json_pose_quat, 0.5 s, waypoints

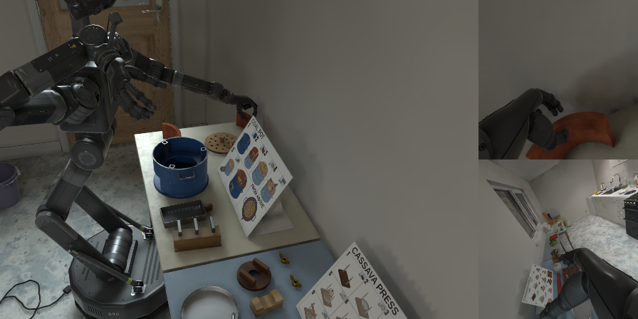R 298 -446 677, 88 -9 -46, -11 -99 -2, 96, tips 15 -12 123, 21 106 124, 4 106 125, -13 107 122, -28 104 102. L 591 449 90, 40 -5 -91, -86 -36 -36, 35, tips 15 -22 124, 24 -72 126, 7 -71 125, -10 -40 66, -21 -39 60. Base. Camera 467 -1378 1194, 4 80 -60, 100 -1 5
{"right": {"position": [0.298, -0.446, 0.677], "rotation": [0.021, 0.852, -0.051, 0.521], "gripper": 0.096, "thumb": [0.015, -0.012, 0.123], "index": [0.021, 0.106, 0.124], "middle": [0.004, 0.106, 0.125], "ring": [-0.013, 0.107, 0.122], "little": [-0.028, 0.104, 0.102]}, "left": {"position": [0.591, 0.449, 0.090], "rotation": [0.096, -0.805, 0.555, -0.185], "gripper": 0.035, "thumb": [0.015, -0.022, 0.124], "index": [0.024, -0.072, 0.126], "middle": [0.007, -0.071, 0.125], "ring": [-0.010, -0.040, 0.066], "little": [-0.021, -0.039, 0.060]}, "base": [0.000, 0.000, 0.000]}

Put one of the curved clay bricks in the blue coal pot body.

{"right": {"position": [0.299, -0.447, 0.677], "rotation": [0.020, 0.852, -0.050, 0.520]}, "left": {"position": [0.591, 0.449, 0.080], "rotation": [0.093, -0.804, 0.557, -0.187], "gripper": 0.030, "thumb": [0.015, -0.026, 0.124], "index": [0.024, -0.067, 0.126], "middle": [0.007, -0.067, 0.125], "little": [-0.021, -0.039, 0.059]}}
